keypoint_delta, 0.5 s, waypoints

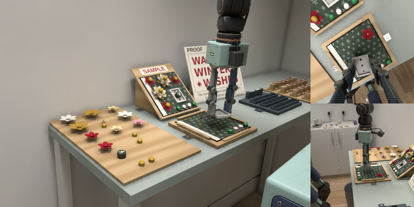R 196 286 795, -1 100 -1, 91 1 41, 43. Base. Camera 363, 1 34 94, 100 -4 0

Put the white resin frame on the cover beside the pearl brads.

R518529518515500488488499512 B500500500
